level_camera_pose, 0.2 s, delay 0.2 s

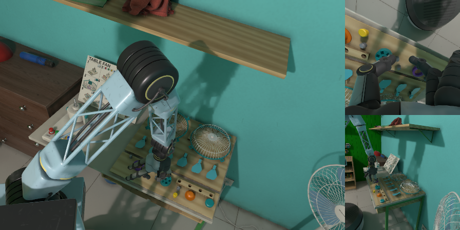R 61 1060 612, -5 100 0, -100 -5 1, 33, tips 0 -29 176, 30 124 158, 0 27 178, -30 121 160. Camera 1151, 10 71 70, 99 -14 0
R515765403495600500400495501033t500500500i500500500m500500500r500500500

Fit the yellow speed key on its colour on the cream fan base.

R536766393496600501403496525033i500502499r500503497
